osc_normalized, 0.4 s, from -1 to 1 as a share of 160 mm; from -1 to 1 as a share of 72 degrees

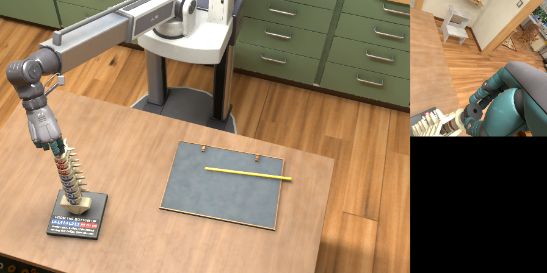R 853 -57 391, -1 0 -100, 73 68 0, 20, tips 15 29 122, 24 63 123, 6 64 123, -8 28 64, -17 31 57. Base. Camera 1570 564 1615, -58 -15 -80, -29 96 3

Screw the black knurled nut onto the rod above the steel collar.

[0.003, -0.001, 0.009, 0.000, 0.000, 0.000, 0.89, 0.000, 0.000, 0.000, 0.000, 0.000, 0.000, 0.000, 0.000, 0.000, 0.000, 0.000, 0.000, 0.000, 0.000, 0.000, 0.000, 0.000, 0.000]
